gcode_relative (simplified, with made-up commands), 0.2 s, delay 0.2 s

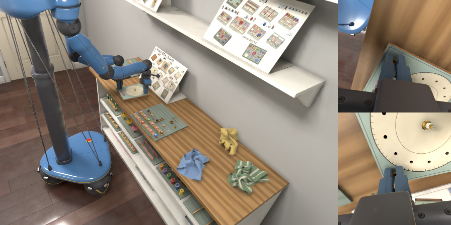R 540 -20 845, 0 -1 -100, -9 100 -1, 8. L 361 69 846, 1 0 -100, 88 47 1, 8. Base. Camera 120 -1501 1862, 31 73 -61, 94 -32 10

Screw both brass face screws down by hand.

T1 G91 G1 X0.0 Y0.0 Z0.0 A0.2 B0.0 C-22.6 S0.0
T2 G91 G1 X-0.3 Y0.1 Z0.9 A0.0 B-0.1 C-22.5 S0.0
